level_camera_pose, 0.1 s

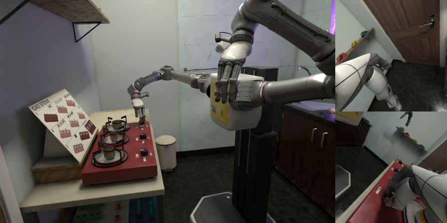R -182 423 1242, 5 98 -18, 25 -19 -95, 29, tips 15 27 134, 25 71 135, 7 73 135, -11 46 60. L 170 127 595, 0 100 0, 53 0 85, 104, tips 9 10 133, 25 -112 135, 6 -113 135, -11 -113 131. Base. Camera 535, -1 28 96, 100 4 0
R455606561505598482525481405029t500500500i500500500m500500500r500500500 L543532399500600500553500585104t500500500i500500500m500500500r500500500 B500500500

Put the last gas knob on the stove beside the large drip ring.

R455606560505598481526480405014t497511498i499495499m500495499r500499500
